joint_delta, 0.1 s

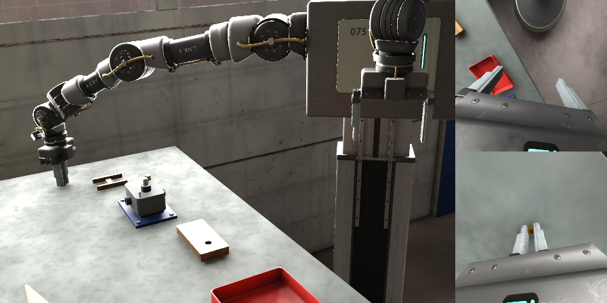R joints -1 86 -84 31 -10 55 -3, 72 -906 16, 0 0 -100, -99 11 0, 12. L joints 136 -2 -115 116 -45 31 -150, 387 -2 300, 0 0 -100, 0 100 0, 110. Torso joints 770. Base. Camera 1336 -79 619, -91 -23 -35, -22 97 -4

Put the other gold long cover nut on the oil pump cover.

R471568509622542448489488 L500501500501500499500500 B500500500
